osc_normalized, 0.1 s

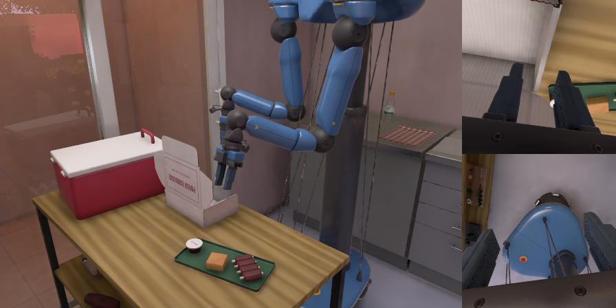R 306 -337 106, 5 -2 -100, -67 -74 -2, 94. L 516 167 130, 30 12 -95, -36 93 0, 36. Base. Camera 890 1212 674, -34 -87 -36, -93 37 -2

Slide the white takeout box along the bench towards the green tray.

[-0.002, 0.000, -0.052, 0.000, 0.000, 0.000, -1.00, 0.001, -0.001, -0.051, 0.000, 0.000, 0.000, 0.24, 0.000, 0.000, 0.000]
